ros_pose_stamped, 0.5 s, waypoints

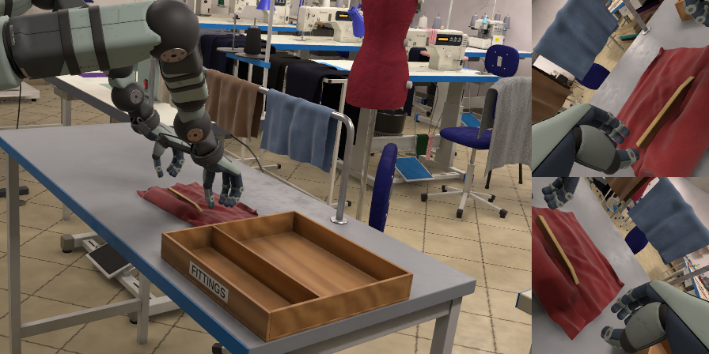R 573 -154 880, 0 1 -100, 98 20 0, 21, tips 12 23 104, 18 56 105, 3 56 105, -11 56 102. L 575 61 878, -1 -1 -100, -100 7 1, 18, tips 12 -24 105, 17 -55 105, 3 -55 105, -10 -55 102. Base. Camera -175 -1245 1354, 59 75 -30, 80 -60 9
right_pose: {position: {x: 0.5729, y: -0.1539, z: 0.8802}, orientation: {x: -0.632, y: -0.775, z: -0.002, w: 0.003}}
right_gripper: {position: 0.0208}
right_thumb: {thumb_x: 0.0121, thumb_y: 0.0227, thumb_z: 0.1041}
right_index: {index_x: 0.0178, index_y: 0.0556, index_z: 0.1053}
right_middle: {middle_x: 0.0030, middle_y: 0.0565, middle_z: 0.1054}
right_ring: {ring_x: -0.0106, ring_y: 0.0562, ring_z: 0.1021}
left_pose: {position: {x: 0.5746, y: 0.0607, z: 0.8783}, orientation: {x: 0.682, y: -0.731, z: -0.001, w: 0.005}}
left_gripper: {position: 0.0182}
left_thumb: {thumb_x: 0.0122, thumb_y: -0.0240, thumb_z: 0.1047}
left_index: {index_x: 0.0175, index_y: -0.0547, index_z: 0.1052}
left_middle: {middle_x: 0.0029, middle_y: -0.0548, middle_z: 0.1053}
left_ring: {ring_x: -0.0104, ring_y: -0.0549, ring_z: 0.1022}
base: {forward: 0.0000, left: 0.0000, turn_left: 0.000}

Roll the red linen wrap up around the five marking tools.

right_pose: {position: {x: 0.5729, y: -0.1538, z: 0.8802}, orientation: {x: -0.632, y: -0.775, z: -0.002, w: 0.003}}
right_gripper: {position: 0.0210}
right_thumb: {thumb_x: 0.0122, thumb_y: 0.0227, thumb_z: 0.1042}
right_index: {index_x: 0.0178, index_y: 0.0557, index_z: 0.1053}
right_middle: {middle_x: 0.0031, middle_y: 0.0558, middle_z: 0.1054}
right_ring: {ring_x: -0.0106, ring_y: 0.0563, ring_z: 0.1020}
left_pose: {position: {x: 0.5569, y: 0.0902, z: 0.8757}, orientation: {x: 0.673, y: -0.739, z: 0.001, w: 0.004}}
left_gripper: {position: 0.0198}
left_thumb: {thumb_x: 0.0123, thumb_y: -0.0229, thumb_z: 0.1045}
left_index: {index_x: 0.0175, index_y: -0.0553, index_z: 0.1052}
left_middle: {middle_x: 0.0029, middle_y: -0.0563, middle_z: 0.1053}
left_ring: {ring_x: -0.0106, ring_y: -0.0561, ring_z: 0.1022}
base: {forward: 0.0001, left: 0.0002, turn_left: 0.000}
